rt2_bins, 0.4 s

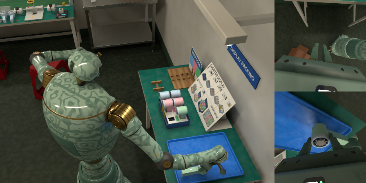R 268 -627 88, 6 28 -96, -99 13 -2, 57. L 454 316 213, 22 -37 -90, -87 -50 0, 14. Base. Camera -567 -765 1489, 57 41 -71, 56 -83 -2

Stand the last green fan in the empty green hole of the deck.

0 157 169 168 113 112 128 147 128 128 128 128 128 128 223 128 128 128
